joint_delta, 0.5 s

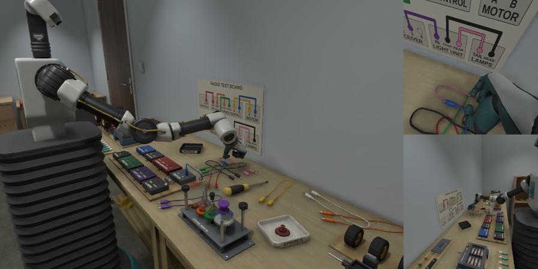R joints 49 23 49 46 -66 -11, 652 -358 46, 0 41 -91, 100 -1 0, 8, tips 18 31 106, 18 63 108, 7 43 74, -10 40 66, -21 39 60. Torso joints 341. Base. Camera -92 -1241 533, 53 79 -31, 83 -56 -3

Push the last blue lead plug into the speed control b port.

R501497492493505496501t500500500i500500500m500500500r500500500l500500500 B500500500
